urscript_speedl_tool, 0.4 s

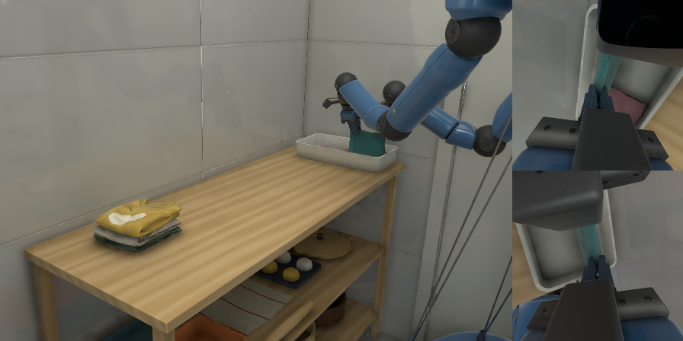R 463 407 1702, 5 78 62, 47 -56 68, 8. L 381 405 1758, 31 83 46, -47 56 -68, 10. Base. Camera 526, 1 31 95, 100 -2 0

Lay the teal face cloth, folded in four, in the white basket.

speedl(in_tool([0.000, -0.083, -0.002, 0.29, -0.07, 0.10]), a=5) # right
rq_move(240) # right
speedl(in_tool([0.002, 0.081, -0.002, -0.31, 0.00, 0.01]), a=5) # left
rq_move(240) # left
set_base([0.000, 0.000, 0.000])
